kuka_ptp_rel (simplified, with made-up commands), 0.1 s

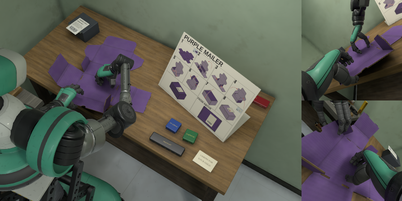R joints 50 12 -53 50 80 -69 -78, 514 -25 818, 0 0 -100, -9 100 0, 42, tips 15 18 124, 21 75 125, 4 75 125, -13 76 122, -28 78 110. L joints -9 23 -49 115 -53 -57 72, 373 41 847, 47 0 -88, -88 0 -47, 48, tips 15 -13 124, 21 -75 125, 4 -75 125, -12 -76 122, -27 -78 109. Torso joints 347. Base. Camera -241 -602 2103, 50 22 -84, 41 -91 0

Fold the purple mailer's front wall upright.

R: GRIP(44.7)
R: SET_middle({middle_x 0.9, middle_y 1.1, middle_z -0.8})
L: PTP_REL {A1 1.32, A2 -0.37, A3 0.75, A4 0.40, A5 2.19, A6 -0.37, A7 -1.97}
L: GRIP(32.5)
L: SET_thumb({thumb_x 0.7, thumb_y 1.1, thumb_z 0.4})
L: SET_ring({ring_x 0.0, ring_y 2.2, ring_z 0.0})
L: SET_little({little_x 0.0, little_y 2.1, little_z 0.0})
